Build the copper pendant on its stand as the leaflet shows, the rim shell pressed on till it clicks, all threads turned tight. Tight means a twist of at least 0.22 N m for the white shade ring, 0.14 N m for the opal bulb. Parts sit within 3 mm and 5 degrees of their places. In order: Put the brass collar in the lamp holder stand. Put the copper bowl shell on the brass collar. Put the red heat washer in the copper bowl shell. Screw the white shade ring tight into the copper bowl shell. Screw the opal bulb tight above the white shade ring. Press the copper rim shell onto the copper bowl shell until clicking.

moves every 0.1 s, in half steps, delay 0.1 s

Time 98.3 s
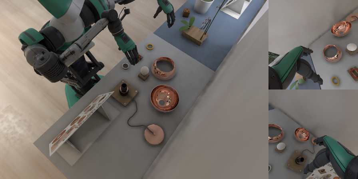C563 R504683393500600500578500437096t515488623i521606624m504606625r487607622l472604602e428649345 L557693468499600500421500562096t515512623i521394624m504394625r487393622l472396602e500699534

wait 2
Li501500500r500511501l500502501
Li502500500m501500500r500542494l502524507
Lm502500500r502564467l506554496
Li502500500r503553447l507562468
Lr502525453l504540454
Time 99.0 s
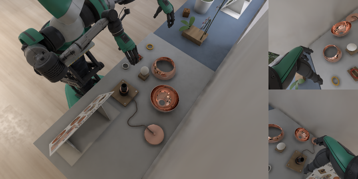C563 R504683393500600500578500437096t515488623i521606624m504606625r487607622l472604602e428649345 L557693468499600500421500562096t515512623i523395624m505394625r488435615l474421609e500699534

Lr501504475l502513464
hold
Li500502501r500500497l501499494
L498510502500502500500t500494501i500509501m500506500
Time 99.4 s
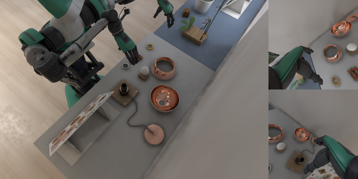C563 R504682393500600500578500437096t515488623i521606624m504606625r487607622l472604602e428649345 L557693468499600500421500562096t515512623i524395624m506394625r490460568l478461564e500699534

L495526507500506500500t500489501i500514501m500512500
L494552513500512500500t500489501i500512500m500512500l500500499
L491574519500518500500t500494500i500503499m500510500
L489590522500520500500t500494500i500502500
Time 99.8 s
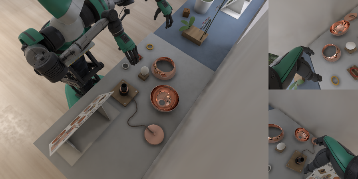C563 R504683393500600500578500437096t515488623i521606624m504606625r487607622l472604602e428649345 L557698469500600500424500565082t515503624i524408626m506404625r490460566l479461560e499705534

L487596524500522500500t500494500i500503500m500502500l500500499
L485600524502524500500t500484501i499509501m500506500r500499498l500500498
L485600526502524500500t500499500i500501500m500501500r500499500l501500500e437560499
L487600526500522500500i500498500
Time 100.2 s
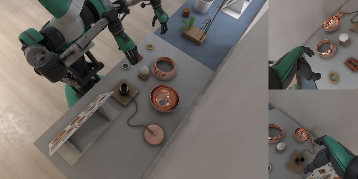C563 R504683393500600500578500437096t515488623i521606624m504606625r487607622l472604602e428649345 L554717474500600500435500576069t515494624i524412625m506410625r490460566l478461559e489722532

L487600526500522500500r500500501
L487602524500524500500
L485600524502524500500
L487596524500522500500
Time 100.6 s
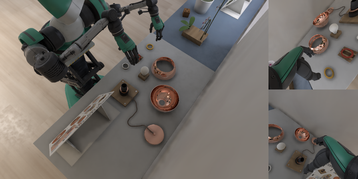C563 R504683393500600500578500437096t515488623i521606624m504606625r487607622l472604602e428649345 L551737479500600500448500585071t515496624i524410626m506410625r490459566l479461560e477731531

L489588522500520500500
L490572517500516500500
L492552513502512500500
L495530509500508500500
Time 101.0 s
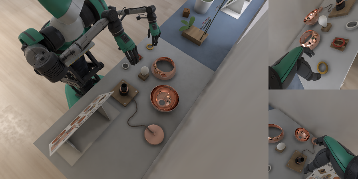C563 R504683393500600500578500437096t515488623i521606624m504606625r487607622l472604602e428649345 L549755483500600500460500592072t515497624i524410626m506410625r490459566l479461560e468735530

L499512504500504500500
L500502500
hold
hold
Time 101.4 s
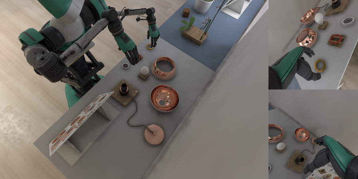C563 R504683393500600500578500437096t515488623i521606624m504606625r487607622l472604602e428649345 L548759484500600500464500593072t515497624i524410626m506410625r490459566l479461560e467736530

L500518500t500498500i500502500m500502500
L502536500t500494500r500500499l500500499
L502550500t500498500r500501500l500501500
L502548500t500496500i500501500m500502500
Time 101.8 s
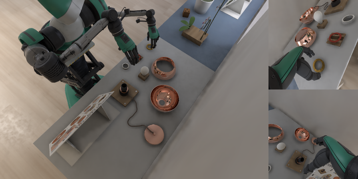C563 R504683393500600500578500437096t515488623i521606624m504606625r487607622l472604602e428649345 L549763484500600500464500593067t515494624i524412625m506412625r490459566l479461559e466736530

L500540500t500501500m501500500
L500528500
L500514500l500499500
Lr500499500
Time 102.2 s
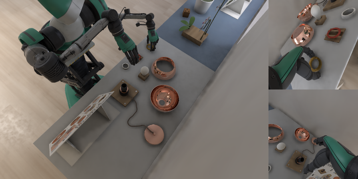C563 R504683393500600500578500437096t515488623i521606624m504606625r487607622l472604602e428649345 L549771484500600500464500593066t515493624i524412625m507412625r490460566l479462560e464738528

hold
L500502500t500497500i500502500m500503500
Lt500491500i500508500m500509500
Lt500488500i500512500m499512500
Lt500489500i500512500m500512500
Lt500497500i500500499m500499500
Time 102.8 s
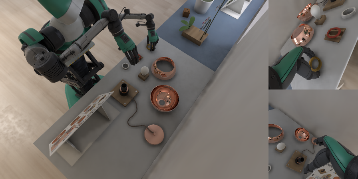C563 R504683393500600500578500437096t515488623i521606624m504606625r487607622l472604602e428649345 L549771484500600500464500593055t515488624i524418626m507419625r490459566l479461560e464738528

Lt500493499i500499499m500501499r500500497l500500498
Lt500488499i499500500m500502499l501500497
Lt500489499i499503500m500504499r500500497
Lt500488499i499506500m500507499r500500497l501499497
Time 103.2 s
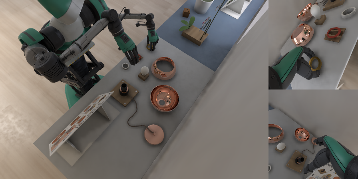C563 R504683393500600500578500437096t515488623i521606624m504606625r487607622l472604602e428649345 L549771484500600500464500593053t515486624i524419625m506419625r490459564l479461558e464738528

Lm500508499r500500497
Li500506500l500500498
Lr500500497l500500498
L500494500
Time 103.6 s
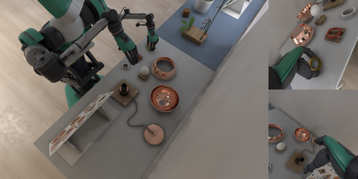C563 R504683393500600500578500437096t515488623i521606624m504606625r487607622l472604602e428649345 L549771484500600500464500593051t515486624i523420625m506419625r490460561l479460555e464738528

L500482500
L500464500r500499497l500499498
L500450500
L500448500
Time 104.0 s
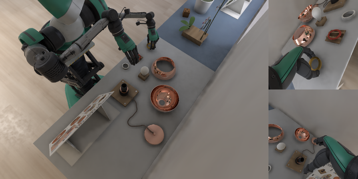C563 R504683393500600500578500437096t515488623i521606624m504606625r487607622l472604602e428649345 L549766484500600500464500593051t515486624i524420625m506419625r490459558l479459553e465737529

L500458500r499499499l500499499
L500474500
hold
Lr500498499l500500499
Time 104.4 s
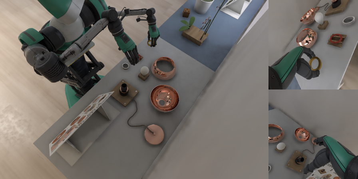C563 R504683393500600500578500437096t515488623i521606624m504606625r487607622l472604602e428649345 L549759484500600500464500593051t515486624i524420625m506419625r490458556l478458551e467736530

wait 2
L498490484
L498482468
L495470450
L494466444
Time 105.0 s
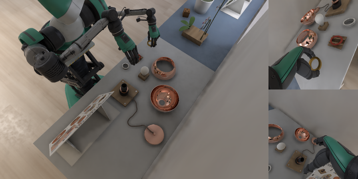C563 R504683393500600500578500437096t515488623i521606624m504606625r487607622l472604602e428649345 L549758481500600500464500593051t515486624i524420626m506419625r490457556l478458551e468736530

L495470448
L497480462
L500488482
L499496494
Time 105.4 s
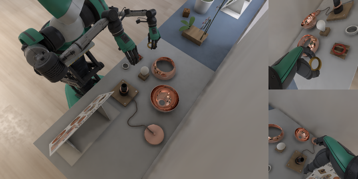C563 R504683393500600500578500437096t515488623i521606624m504606625r487607622l472604602e428649345 L548752472500600500464500593051t515486624i524420626m506419625r490457556l478458551e473735529

hold
hold
B500497500
B500490500
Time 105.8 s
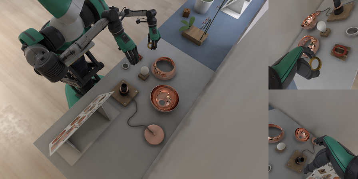C563 R504683393500600500578500437096t515488623i521606624m504606625r487607622l472604602e428649345 L548752471500600500464500593051t515486624i524420626m506419625r490457556l478458551e473735529

B499479500
B498468500
B497457500
B497448499
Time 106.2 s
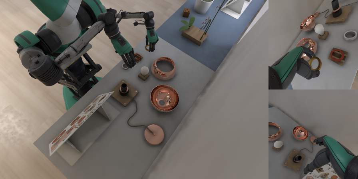C563 R498683387499600499578500437096t515488623i521606624m504606625r487607622l472604602e423649340 L542752464500600500464500593051t515486624i524420626m506419625r490457556l478458551e468735524

B497441499
B497438500
B497436500
B497436500
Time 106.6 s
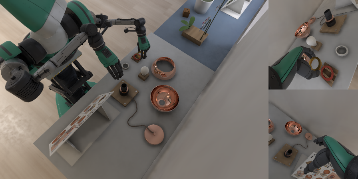C563 R482683368500600500578500437096t515488623i521606624m504606625r487607622l472604602e408649323 L526752446500600500464500593051t515486624i524420626m506419625r490457556l478458551e454735507

B497438499
B497443500
B497449499
B498458500
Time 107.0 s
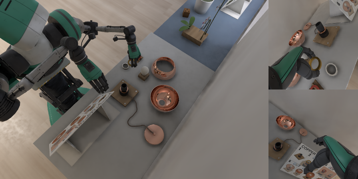C563 R466682350500600500578500437096t515488623i521606624m504606625r487607622l472604602e392649305 L510751428500600500464500593051t515486624i524420626m506419625r490457556l478458551e438735488

B499469500
B499482500
hold
hold
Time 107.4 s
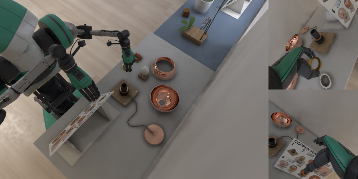C563 R458683341500600500578500437096t515488623i521606624m504606625r487607622l472604602e383649295 L503751419500600500464500593051t515486624i524420626m506419625r490457556l478458551e429735478

hold
hold
hold
hold
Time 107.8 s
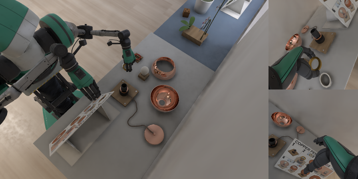C563 R459683342499600500578500437096t515488623i521606624m504606625r487607622l472604602e383649295 L503752420500600500464500593051t515486624i524420626m506419625r490457556l478458551e429735478

hold
hold
L500488488
L498474472
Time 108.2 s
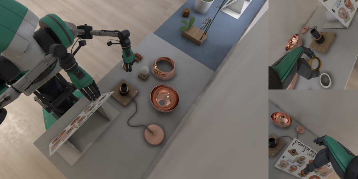C563 R459683342500600500578500437096t515488623i521606624m504606625r487607622l472604602e383649295 L503752420500600500464500593051t515486624i524420626m506420625r490457556l478458551e429735478

L495456452
L495446438
L496440428
L495440422
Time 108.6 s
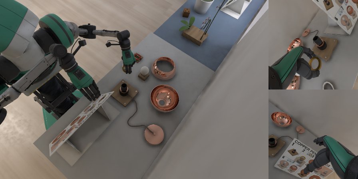C563 R459683342500600500578500437096t515488623i521606624m504606625r487607622l472604602e383649295 L503743410500600500464500593051t515486624i524420626m506420625r490457556l478458551e435732478

L494452414
L493466408t501488499
L494492412498498500500
L495510420
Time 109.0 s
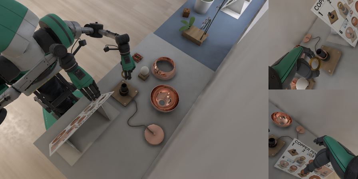C563 R459683342500600500578500437096t515488623i521606624m504606625r487607622l472604602e383649295 L502734393500600501464499593051t515486624i524420626m506420625r490457556l478458551e449725475

L495520438
L498514458
L499508480
hold
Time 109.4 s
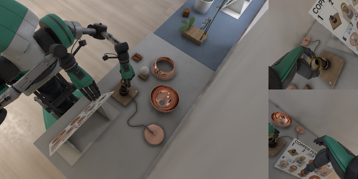C563 R459683342500600500578500437096t515488623i521606624m504606625r487607622l472604602e383649295 L501738382500600501463499593051t515486625i524420626m506420625r490457556l478458551e455723470

hold
hold
hold
L495502491
L491502481
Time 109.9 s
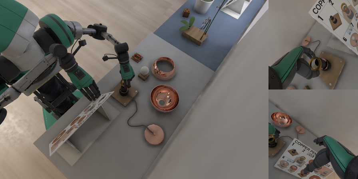C563 R459683342500600500578500437096t515488623i521606624m504606625r487607622l472604602e383649295 L501738381500600500463500593051t515486625i524420626m506420625r490457556l478458551e455724470

L494500483
hold
hold
hold
